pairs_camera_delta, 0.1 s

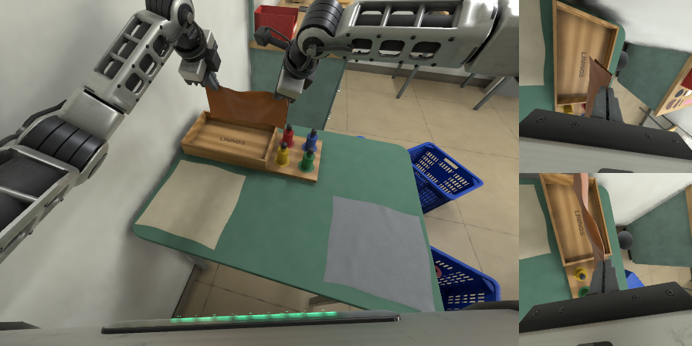R 50 -207 510, -22 8 97, 25 -96 14, 2. L -126 -246 541, 13 18 98, 24 -96 14, 2. Base. Head -2 54. Camera 542, 0 -59 -81

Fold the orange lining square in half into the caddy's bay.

R: position x=-17 y=-17 z=+13 rotation rx=+0.2 ry=+0.4 rz=-0.2 grip=-2 | L: position x=-18 y=-17 z=+13 rotation rx=+0.9 ry=+0.1 rz=+0.1 grip=-1 | base forward=+0 left=+0 turn_left=+0.0 | head pan=-0.1 tilt=+0.0
